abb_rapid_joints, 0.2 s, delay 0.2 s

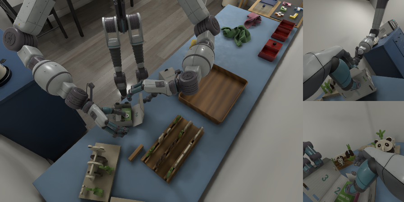R joints 41 48 -53 97 87 -9 21, 688 -106 862, 11 83 -55, 98 0 20, 89, tips 22 3 153, 30 113 155, 6 113 154. L joints 50 34 -46 90 119 -61 -76, 616 -14 938, -6 -62 -78, 7 78 -62, 65, tips 22 -15 153, 30 -100 154, 6 -101 155. Torso joints 534. Base. Camera 1099 -62 1631, -54 13 -83, 23 97 0
T_ROB_R: MoveAbsJ [41.0,48.2,-53.1,96.6,87.0,-9.2,21.2], vmax, fine, tool0;
T_ROB_R: g_MoveTo 89.3;
T_ROB_R: Set_thumb [22.2,3.5,153.1];
T_ROB_R: Set_index [30.1,113.1,154.6];
T_ROB_R: Set_middle [6.1,113.2,154.2];
T_ROB_L: MoveAbsJ [50.4,34.1,-46.5,90.3,118.5,-60.8,-76.0], vmax, fine, tool0;
T_ROB_L: g_MoveTo 65.2;
T_ROB_L: Set_thumb [21.7,-14.8,153.3];
T_ROB_L: Set_index [29.7,-100.2,154.5];
T_ROB_L: Set_middle [5.7,-100.8,154.7];
Set_torso [534.1];
Set_base [0.0,0.0,0.0];

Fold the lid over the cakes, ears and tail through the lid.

T_ROB_R: MoveAbsJ [40.7,48.0,-53.0,96.4,87.8,-8.5,19.3], vmax, fine, tool0;
T_ROB_R: g_MoveTo 92.2;
T_ROB_R: Set_thumb [12.1,0.4,152.1];
T_ROB_R: Set_index [30.0,113.3,154.6];
T_ROB_R: Set_middle [6.2,113.4,154.3];
T_ROB_L: MoveAbsJ [50.9,33.3,-46.7,90.8,117.8,-60.2,-74.8], vmax, fine, tool0;
T_ROB_L: g_MoveTo 65.1;
T_ROB_L: Set_thumb [21.7,-14.9,153.3];
T_ROB_L: Set_index [29.6,-100.4,154.5];
T_ROB_L: Set_middle [5.8,-100.3,154.7];
